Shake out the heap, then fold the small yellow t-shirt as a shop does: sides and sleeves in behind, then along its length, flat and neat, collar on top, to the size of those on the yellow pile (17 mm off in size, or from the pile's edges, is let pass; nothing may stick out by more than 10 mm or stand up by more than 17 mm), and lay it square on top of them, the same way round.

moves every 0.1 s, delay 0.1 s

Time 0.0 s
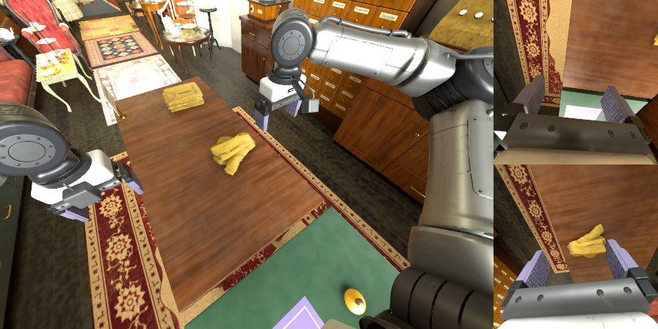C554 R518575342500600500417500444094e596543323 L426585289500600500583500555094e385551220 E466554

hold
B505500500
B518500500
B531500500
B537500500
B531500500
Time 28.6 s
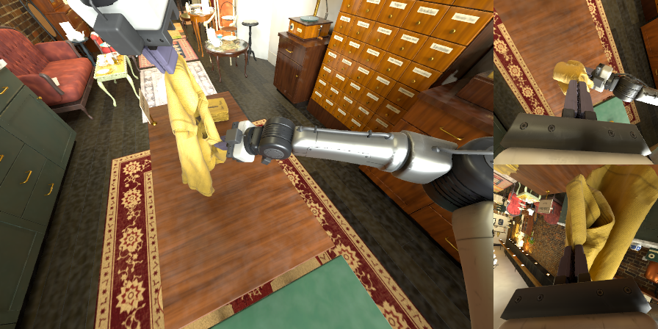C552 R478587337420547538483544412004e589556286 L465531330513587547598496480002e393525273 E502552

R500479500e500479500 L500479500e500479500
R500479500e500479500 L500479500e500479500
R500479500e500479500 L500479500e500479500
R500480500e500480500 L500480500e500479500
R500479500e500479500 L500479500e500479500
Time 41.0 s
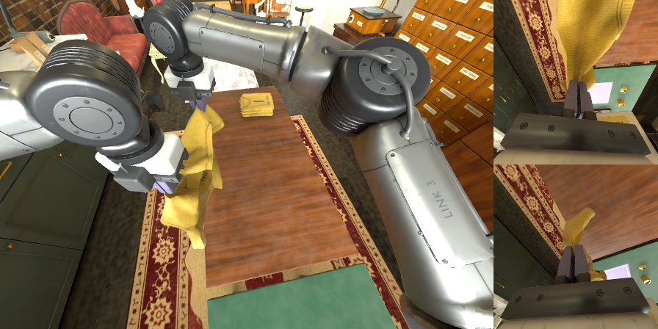C557 R458574343500600510600500499004e533536308 L457571284500600500600500499002e388534243 E480557

hold
hold
hold
hold
hold
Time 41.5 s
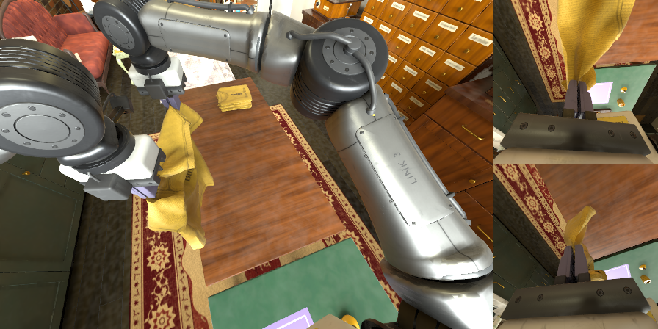C558 R451574340500600510600500505004e528536310 L454571282500600500600500505002e387534236 E476558

hold
hold
hold
hold
hold
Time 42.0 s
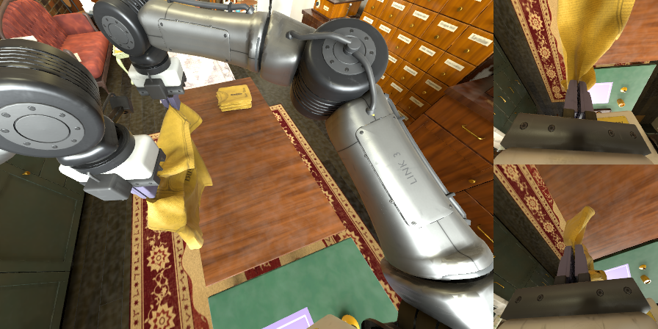C558 R451574340500600510600500505004e528536310 L454571282500600500600500505002e387534236 E476558

hold
hold
hold
hold
hold
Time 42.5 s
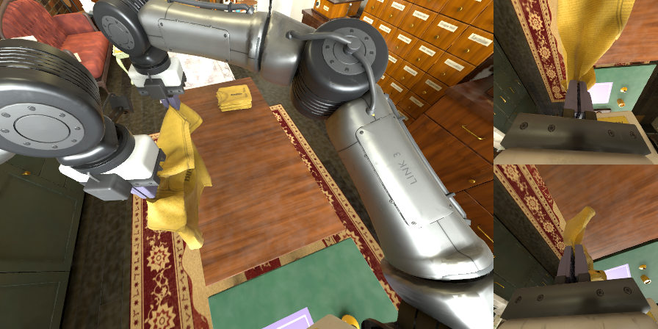C558 R451574340500600510600500505004e528536310 L454571282500600500600500505002e387534236 E476558

hold
hold
hold
R501505500 L501505500
R501511500 L502511500500500499500
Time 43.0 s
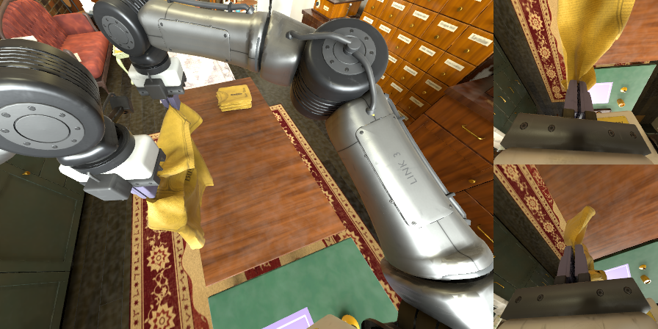C558 R451574340499599510600500505004e529536310 L454571282500600500600500505002e387534236 E476558

R503518501499500501500 L504519501
R505523501499500502500 L505524501500500498500
R508528502499500502500 L509528502
R510530503499500502500e516512510 L512531503500500498500
R514530504e518511510 L515531504500500498500
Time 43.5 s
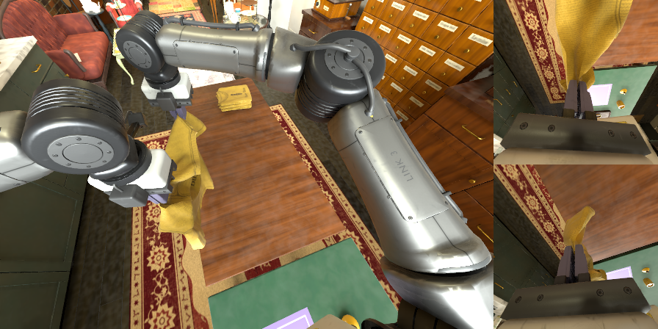C558 R453585341497600509600502505004e534542315 L457583282502600500600498505002e387541240 E476558

R517528504499500501500e520512510 L517530505
R521527505499500501500e524512510 L522528505500500499500
R525526506499500502500e527511510 L526526506501500498500
R528523507e529509509 L528524507
R529524507499500501500e529511508 L528524507
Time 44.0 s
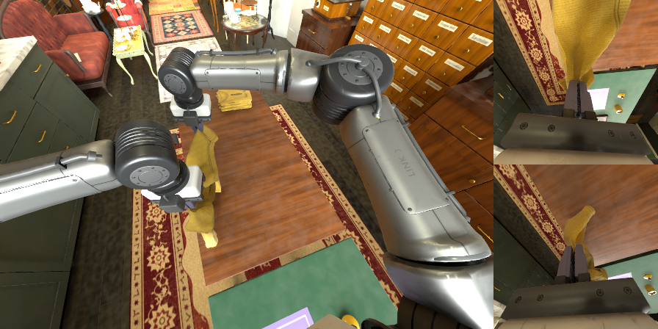C558 R464599343494600507600505505004e547548319 L468597285505600500600495505002e394547250 E476558

R528524507499499501500e528511507 L529524507500499499500
R528524507499499501500 L528524507500499498500
R527523506499500502500 L527524506500500498500
R527524506 L527524506500500498500
R526523506499500501500 L527523506
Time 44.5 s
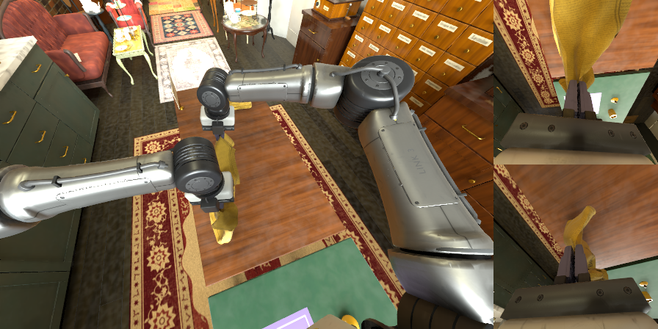C558 R478612347492600506600508506004e561554322 L482610288507600500600493505002e404554260 E476558

R526523506499500501500 L527523506500500498500e522512516
R523520505 L524521505
R520517504500500501500 L520518504
R515513503e513505500 L515513503501500499500
R511508502e510500499 L510508502
